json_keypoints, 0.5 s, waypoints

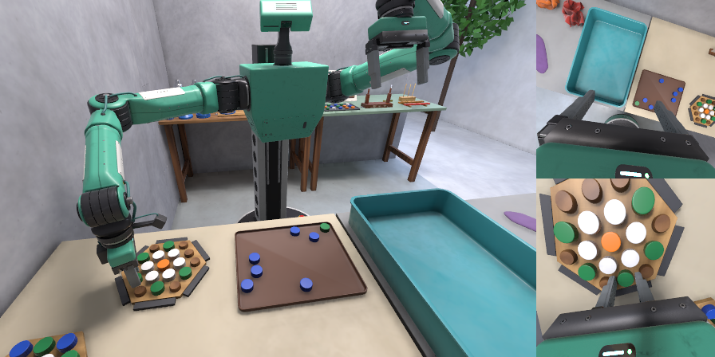R 594 -585 812, 0 1 -100, 98 22 0, 34. L 620 58 1230, 39 1 -92, -4 -100 -3, 110. Base. Camera 1081 -391 1313, -83 26 -50, 30 95 -1
{"right": {"points": [593.9, -585.3, 931.5, 567.7, -590.5, 811.4, 620.7, -578.7, 811.6]}, "left": {"points": [574.0, 57.1, 1341.0, 617.9, -6.5, 1228.6, 622.6, 123.3, 1232.1]}, "base": [0.0, 0.0, 0.000]}

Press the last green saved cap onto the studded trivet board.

{"right": {"points": [591.7, -542.2, 957.0, 562.9, -547.9, 836.9, 620.9, -535.1, 837.1]}, "left": {"points": [574.0, 56.9, 1341.0, 618.0, -6.7, 1228.6, 622.7, 123.2, 1232.1]}, "base": [-0.1, -0.1, 0.000]}
